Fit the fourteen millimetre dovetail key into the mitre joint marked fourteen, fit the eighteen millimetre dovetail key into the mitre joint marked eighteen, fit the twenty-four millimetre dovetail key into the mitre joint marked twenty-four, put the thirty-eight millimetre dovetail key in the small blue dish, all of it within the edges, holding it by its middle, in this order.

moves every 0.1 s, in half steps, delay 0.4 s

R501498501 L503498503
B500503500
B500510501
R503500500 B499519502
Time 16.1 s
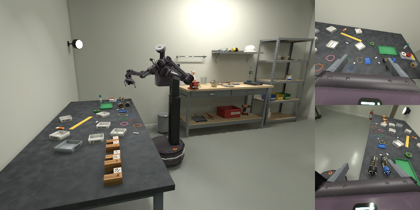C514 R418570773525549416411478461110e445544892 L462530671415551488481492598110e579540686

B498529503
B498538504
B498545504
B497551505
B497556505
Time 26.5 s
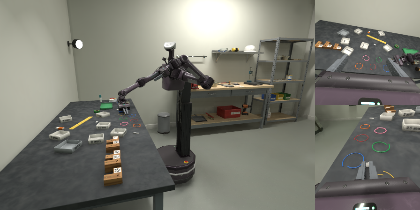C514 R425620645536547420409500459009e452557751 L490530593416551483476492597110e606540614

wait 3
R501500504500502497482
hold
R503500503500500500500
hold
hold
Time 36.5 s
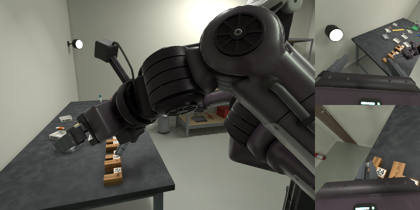C514 R456594415464557426430536562009e556551475 L465530328429551549552492585110e561540260

B499503499
hold
hold
hold
R503498503500506494500
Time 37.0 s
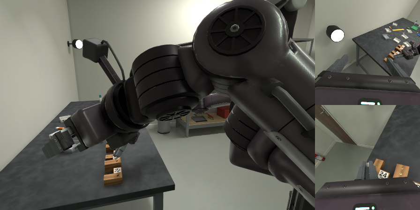C514 R455594413463557426431536563009e556551472 L463530325430551549553492584110e559540256

R501500504499512487500
R501500507494518480500
R501500510494524475500
R501500513496526473500
R500500514494526475500
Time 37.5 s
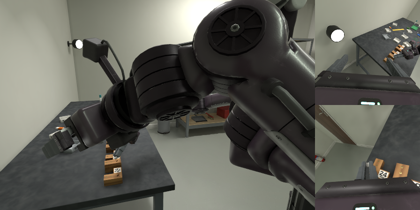C514 R455594413462558428435539565009e556551472 L463530325430551549553492584110e559540256

R499500516494528475500
R499500516494528475500
R500500514496528476500
R501502516494528477500
R500502517494528477500
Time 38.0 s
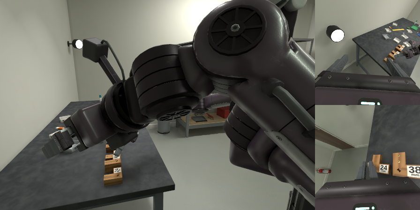C514 R454594417460564434465556575009e556552471 L463530325430551549553492584110e559540256

R500502517493530476500
R499500516494530477500
R500500514494530477500
R500500514493530479500
R500502514494532480500
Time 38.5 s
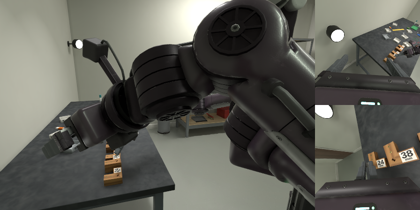C514 R453595421459570441500564577009e555552471 L463530325430551549553492584110e559540256

R500502517494532480500
R500502517493532482500
R500502517493532482500
R500502514493532482500
R500502514493532482500
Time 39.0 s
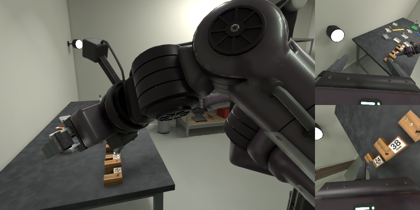C514 R453596425457575450535565567009e555553470 L463530325430551549553492584110e559540256

R500502514493532482500
R499502516493534484500
R499502516493534484500
R501502516493534484500
R501502516493534487500
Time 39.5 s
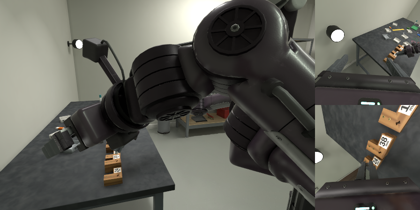C514 R452597429457580458565560547009e554553469 L463530325430551549553492584110e559540256

R500504514493534487500
R499502516493534487500
R499500516493534487500
R501502516493536487500
R500504514492536489500
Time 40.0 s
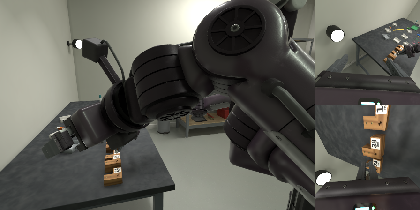C514 R451598433456583467583552518009e554554468 L463530325430551549553492584110e559540256

R500504514493536490500
R499502516493536490500
R500502514493536490500
R500504514492536491500
R500504514493536493500
